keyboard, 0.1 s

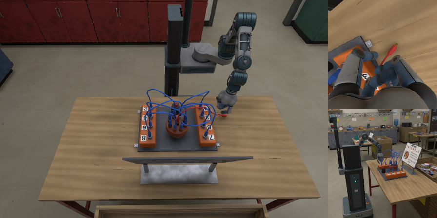R 360 907 718, -9 100 -1, 37 3 -93, 26, tips 0 -27 157, -15 0 130, 0 18 157, 23 0 97. Base. Camera 990, 0 78 62, 100 0 0

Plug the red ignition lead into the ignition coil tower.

> d8 f6 s5 i2 e1 l2
